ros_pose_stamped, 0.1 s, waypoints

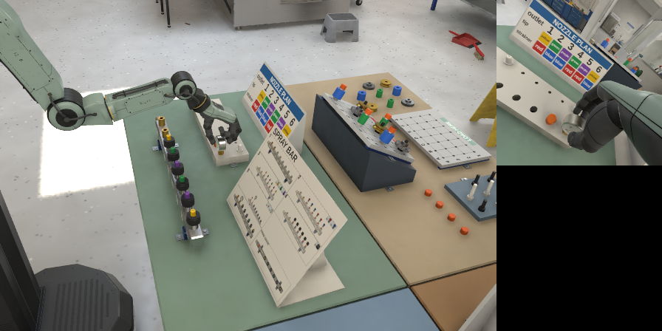R 682 79 94, 0 0 -100, 100 8 0, 37, tips 19 28 149, 31 84 150, 9 83 150, -13 48 79. Base. Camera 455 -1191 977, 20 77 -61, 97 -23 3
pose: {position: {x: 0.6821, y: 0.0792, z: 0.0937}, orientation: {x: -0.676, y: -0.736, z: 0.001, w: 0.001}}
gripper: {position: 0.0372}
thumb: {thumb_x: 0.0191, thumb_y: 0.0275, thumb_z: 0.1488}
index: {index_x: 0.0311, index_y: 0.0843, index_z: 0.1502}
middle: {middle_x: 0.0085, middle_y: 0.0834, middle_z: 0.1501}
ring: {ring_x: -0.0134, ring_y: 0.0484, ring_z: 0.0792}
base: {forward: 0.0000, left: 0.0000, turn_left: 0.000}

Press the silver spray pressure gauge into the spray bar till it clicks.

pose: {position: {x: 0.6820, y: 0.0792, z: 0.0904}, orientation: {x: -0.682, y: -0.731, z: -0.001, w: 0.001}}
gripper: {position: 0.0236}
thumb: {thumb_x: 0.0193, thumb_y: 0.0344, thumb_z: 0.1490}
index: {index_x: 0.0311, index_y: 0.0762, index_z: 0.1504}
middle: {middle_x: 0.0083, middle_y: 0.0758, middle_z: 0.1501}
ring: {ring_x: -0.0131, ring_y: 0.0489, ring_z: 0.0786}
base: {forward: 0.0001, left: 0.0000, turn_left: -0.001}
